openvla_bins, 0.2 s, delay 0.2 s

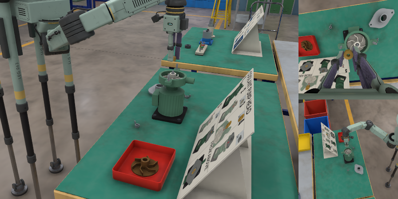R 86 -163 1055, -2 90 44, 43 -39 82, 25. Base. Camera 585, 3 -90 -44

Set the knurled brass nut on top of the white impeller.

129 143 138 127 118 123 36 128 128 128
